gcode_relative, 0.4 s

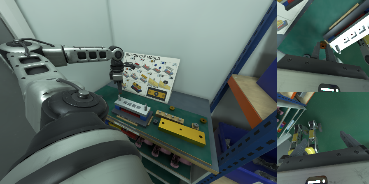R 199 -299 1053, 0 0 -100, 0 -100 0, 110. L 240 529 940, 0 1 -100, -41 -91 -1, 19. Base. Head 58 35. Camera 86 75 1251, 43 69 -58, 85 -53 0

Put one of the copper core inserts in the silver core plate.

T2 G91 G1 X22.2 Y-112.0 Z0.1 A5.2 B1.9 C-24.9 S0.0
